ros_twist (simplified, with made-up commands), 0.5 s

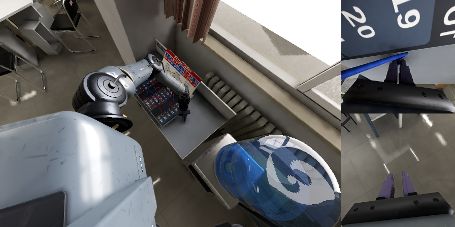R -278 33 820, -51 5 -86, -2 100 7, 24. L 368 314 824, -3 -45 -89, 100 -7 0, 11. Base. Head 74 69. Camera 175 54 1745, 10 35 -93, 96 -27 0

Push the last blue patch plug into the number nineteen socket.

right_twist: {linear: {x: 0.000, y: 0.000, z: 0.000}, angular: {x: 0.00, y: 0.00, z: 0.00}}
right_gripper: {position: 0.024}
left_twist: {linear: {x: 0.000, y: 0.019, z: 0.088}, angular: {x: 0.15, y: -0.18, z: 0.09}}
left_gripper: {position: 0.000}
cmd_vel: {linear: {x: 0.000, y: 0.000}, angular: {z: 0.000}}
head: {pan: 0.00, tilt: 0.00}
